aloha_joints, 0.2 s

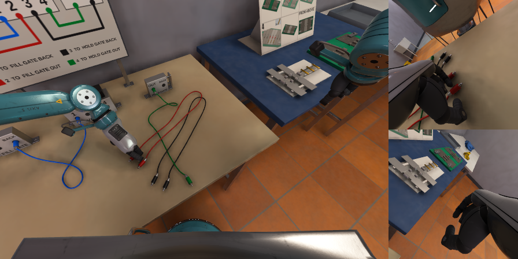R joints 94 69 -79 125 57 -110 108, 455 -382 179, 0 0 -100, 50 -87 0, 10, tips 17 29 106, 18 65 107, 6 44 74. L joints 88 53 -105 102 -61 63 89, 384 203 3, 0 -1 -100, 57 82 0, 19, tips 17 -23 106, 17 -70 107, 7 -44 74. Torso joints 273. Base. Head -1 56. Camera 153 -2 496, 56 -1 -83, -2 -100 0
[1.541, 0.924, -1.838, 1.772, -1.067, 1.091, 1.557, 0.20, 0.017, -0.023, 0.106, 0.017, -0.070, 0.107, 0.007, -0.044, 0.074, 1.638, 1.204, -1.386, 2.178, 0.988, -1.921, 1.879, 0.11, 0.017, 0.029, 0.106, 0.018, 0.065, 0.107, 0.006, 0.044, 0.074, 0.273, 0.000, 0.000, 0.000, -0.021, 0.978]

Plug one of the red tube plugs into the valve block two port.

[1.536, 0.925, -1.835, 1.751, -1.061, 1.101, 1.537, 0.20, 0.017, -0.023, 0.106, 0.017, -0.071, 0.108, 0.007, -0.043, 0.073, 1.638, 1.203, -1.386, 2.178, 0.988, -1.921, 1.879, 0.11, 0.017, 0.028, 0.106, 0.018, 0.065, 0.107, 0.006, 0.044, 0.074, 0.273, 0.000, 0.000, 0.000, -0.018, 0.976]
